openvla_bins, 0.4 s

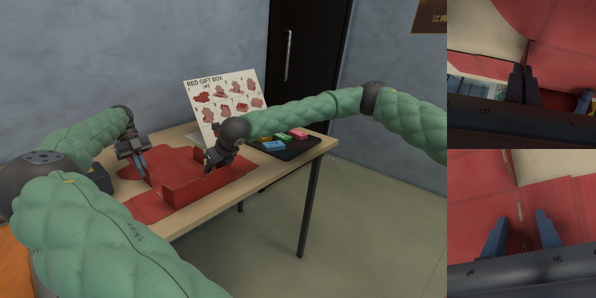R -39 68 883, -34 57 75, 75 -31 58, 40. L -262 81 823, 43 90 -8, 76 -31 57, 2. Base. Camera 485, -2 -89 -46

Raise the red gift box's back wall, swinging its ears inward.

128 128 128 128 128 128 93 132 125 123 150 120 146 0 128 128 128
